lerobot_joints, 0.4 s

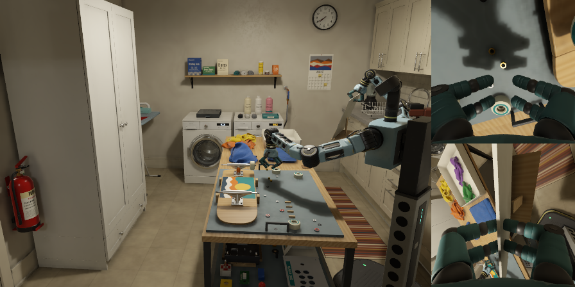R joints 118 67 -70 80 -85 111 -1, 484 -418 410, 42 13 -90, -86 -27 -44, 0, tips 19 -7 107, 19 6 108, -19 6 108, -19 -7 108. L joints 60 46 -43 71 62 -104 -147, 555 378 72, 0 0 -100, 94 35 0, 24, tips 19 20 109, 19 -20 109, -19 -20 109, -19 20 109. Torso joints 689. Base. Camera -633 1809 738, 74 -62 -26, -65 -76 -1
{"right_j1.pos": 117.9, "right_j2.pos": 67.0, "right_j3.pos": -69.9, "right_j4.pos": 79.7, "right_j5.pos": -85.4, "right_j6.pos": 110.9, "right_j7.pos": -0.6, "right_grip.pos": 0, "right_thumb_x.pos": 18.6, "right_thumb_y.pos": -7.3, "right_thumb_z.pos": 107.2, "right_index_x.pos": 18.6, "right_index_y.pos": 5.5, "right_index_z.pos": 107.6, "right_middle_x.pos": -18.6, "right_middle_y.pos": 5.7, "right_middle_z.pos": 107.5, "right_ring_x.pos": -18.6, "right_ring_y.pos": -6.9, "right_ring_z.pos": 107.9, "left_j1.pos": 59.6, "left_j2.pos": 46.2, "left_j3.pos": -43.1, "left_j4.pos": 71.3, "left_j5.pos": 61.9, "left_j6.pos": -104.4, "left_j7.pos": -146.6, "left_grip.pos": 22, "left_thumb_x.pos": 18.6, "left_thumb_y.pos": 20.1, "left_thumb_z.pos": 109.1, "left_index_x.pos": 18.6, "left_index_y.pos": -20.3, "left_index_z.pos": 108.7, "left_middle_x.pos": -18.6, "left_middle_y.pos": -19.9, "left_middle_z.pos": 108.8, "left_ring_x.pos": -18.6, "left_ring_y.pos": 19.9, "left_ring_z.pos": 108.7, "t1.pos": 688.7, "forward.pos": 0.0, "left.pos": 0.0, "turn_left.pos": 0.0}

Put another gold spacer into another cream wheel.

{"right_j1.pos": 118.0, "right_j2.pos": 67.0, "right_j3.pos": -69.9, "right_j4.pos": 79.8, "right_j5.pos": -85.3, "right_j6.pos": 110.8, "right_j7.pos": -0.5, "right_grip.pos": 0, "right_thumb_x.pos": 18.6, "right_thumb_y.pos": 2.7, "right_thumb_z.pos": 97.5, "right_index_x.pos": 18.6, "right_index_y.pos": -7.5, "right_index_z.pos": 97.6, "right_middle_x.pos": -18.6, "right_middle_y.pos": -8.3, "right_middle_z.pos": 96.6, "right_ring_x.pos": -18.6, "right_ring_y.pos": 9.9, "right_ring_z.pos": 89.0, "left_j1.pos": 57.2, "left_j2.pos": 46.5, "left_j3.pos": -44.0, "left_j4.pos": 71.6, "left_j5.pos": 61.9, "left_j6.pos": -101.3, "left_j7.pos": -151.9, "left_grip.pos": 22, "left_thumb_x.pos": 18.6, "left_thumb_y.pos": 20.1, "left_thumb_z.pos": 109.2, "left_index_x.pos": 18.6, "left_index_y.pos": -20.3, "left_index_z.pos": 108.8, "left_middle_x.pos": -18.6, "left_middle_y.pos": -19.9, "left_middle_z.pos": 108.7, "left_ring_x.pos": -18.6, "left_ring_y.pos": 19.9, "left_ring_z.pos": 108.6, "t1.pos": 688.8, "forward.pos": 0.0, "left.pos": 0.1, "turn_left.pos": 0.0}
